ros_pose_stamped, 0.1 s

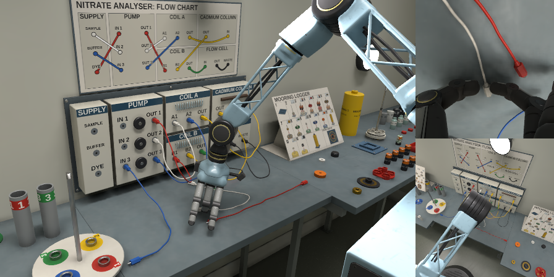R 722 17 18, 10 15 -98, -65 76 5, 16, tips 0 -21 158, 30 124 157, 0 19 160, -30 125 157. Base. Camera 13 701 652, 67 -65 -37, -68 -73 3
pose: {position: {x: 0.7217, y: 0.0168, z: 0.0178}, orientation: {x: -0.342, y: 0.935, z: 0.054, w: 0.072}}
gripper: {position: 0.0160}
thumb: {thumb_x: 0.0000, thumb_y: -0.0207, thumb_z: 0.1580}
index: {index_x: 0.0303, index_y: 0.1244, index_z: 0.1572}
middle: {middle_x: 0.0000, middle_y: 0.0186, middle_z: 0.1600}
ring: {ring_x: -0.0303, ring_y: 0.1248, ring_z: 0.1569}
base: {forward: 0.0000, left: 0.0000, turn_left: 0.000}

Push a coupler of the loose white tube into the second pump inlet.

pose: {position: {x: 0.7214, y: 0.0177, z: 0.0037}, orientation: {x: -0.344, y: 0.935, z: 0.054, w: 0.071}}
gripper: {position: 0.0159}
thumb: {thumb_x: 0.0000, thumb_y: -0.0211, thumb_z: 0.1579}
index: {index_x: 0.0303, index_y: 0.1241, index_z: 0.1576}
middle: {middle_x: 0.0000, middle_y: 0.0192, middle_z: 0.1602}
ring: {ring_x: -0.0303, ring_y: 0.1251, ring_z: 0.1569}
base: {forward: 0.0001, left: 0.0000, turn_left: 0.000}
